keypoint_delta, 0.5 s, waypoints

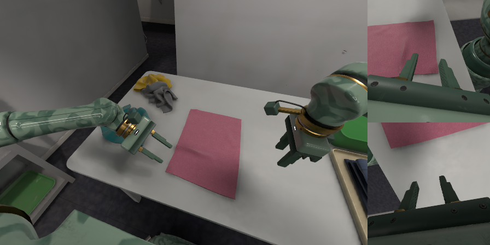R 270 358 187, 0 100 -1, 31 1 95, 44. L -65 420 225, 78 54 -32, -50 21 -84, 44. Base. Head 18 50. Camera 514, 0 77 64, 100 0 0

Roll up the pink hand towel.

R503499499 L495532492528468505505493518 E500500
